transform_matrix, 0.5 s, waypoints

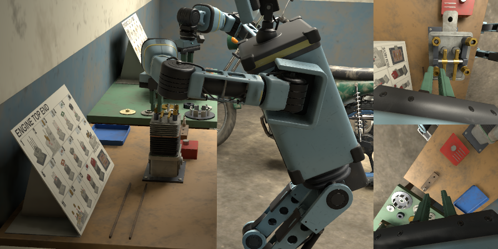R 390 -329 317, 0 0 -100, 60 80 0, 25. L 474 22 249, 0 0 -100, -98 22 0, 13. Base. Camera 292 1693 760, 4 -95 -32, -100 -6 3
right matrix: -0.801 0.599 0.003 0.390 0.599 0.801 -0.003 -0.329 -0.004 -0.001 -1.000 0.317; gripper: 0.025
left matrix: -0.219 -0.976 0.002 0.474 -0.976 0.219 0.004 0.022 -0.004 -0.001 -1.000 0.249; gripper: 0.013
base: 0.000 0.000 0.000

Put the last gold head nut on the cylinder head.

right matrix: -0.796 0.606 0.003 0.390 0.606 0.796 -0.004 -0.330 -0.005 -0.001 -1.000 0.316
left matrix: -0.984 -0.178 0.003 0.473 -0.178 0.984 -0.003 0.020 -0.002 -0.003 -1.000 0.247; gripper: 0.000
